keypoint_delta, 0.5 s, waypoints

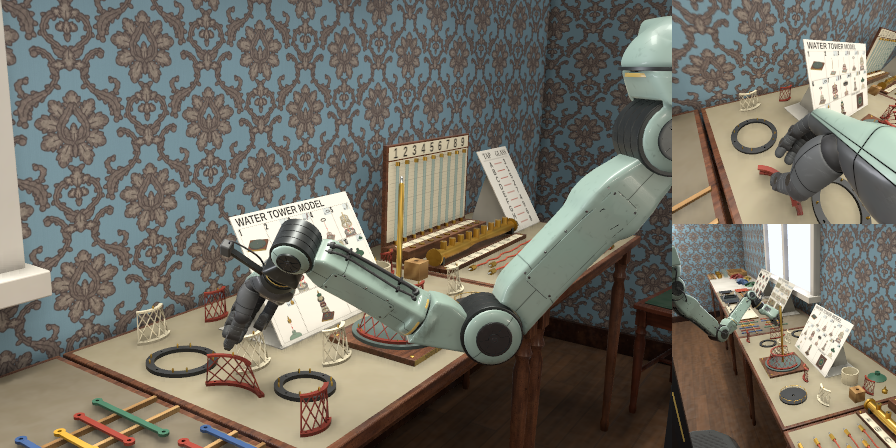R -182 481 1207, -46 89 -2, 1 3 100, 24, tips 19 35 149, 31 77 150, 8 78 150, -14 48 80. Base. Camera 1348, 0 22 98, 100 -1 0

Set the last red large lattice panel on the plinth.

R502513493480492514502497520t500499500i500500500m500501500r500500500 B500500500
